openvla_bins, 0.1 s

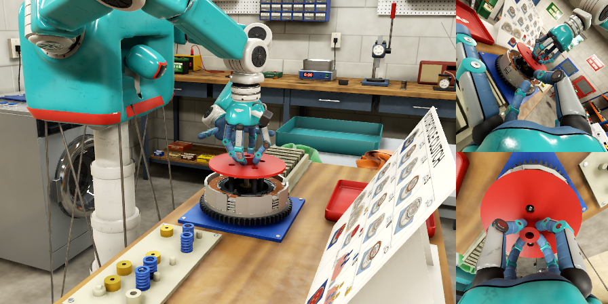R 38 13 920, 2 95 31, -93 -10 35, 23, tips 0 -20 123, 16 0 121, 0 17 122, -22 0 123. L 24 -41 1096, 27 26 -93, 3 -96 -26, 12, tips 0 13 123, 96 0 109, 0 -13 123, -93 0 111. Base. Camera 1242, 2 -96 -28

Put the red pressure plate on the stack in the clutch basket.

128 130 128 128 128 128 17 128 128 128 128 127 128 128 129 128 128 128 129 128 128 128 128 128 128 25 128 128 128 128 128 128 128 128 128 128 128 128 128 128 128
